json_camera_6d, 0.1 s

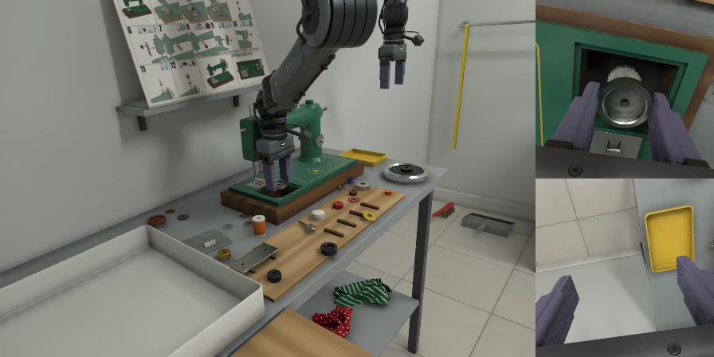R 416 -320 1263, 7 93 36, -68 31 -66, 94. L 28 9 998, 8 93 36, -67 32 -67, 47. Base. Camera 449, -7 -93 -36
{"right": {"position": [0.416, -0.320, 1.263], "rotation": [0.729, 0.198, -0.656, -0.681, 0.312, -0.663], "gripper": 0.094}, "left": {"position": [0.028, 0.009, 0.998], "rotation": [0.735, 0.194, -0.650, -0.674, 0.318, -0.667], "gripper": 0.047}, "base": [0.000, 0.000, 0.000]}

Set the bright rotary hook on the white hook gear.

{"right": {"position": [0.417, -0.320, 1.263], "rotation": [0.729, 0.197, -0.656, -0.681, 0.312, -0.663], "gripper": 0.094}, "left": {"position": [0.030, 0.027, 1.006], "rotation": [0.735, 0.193, -0.650, -0.673, 0.321, -0.666], "gripper": 0.041}, "base": [0.000, 0.000, 0.000]}
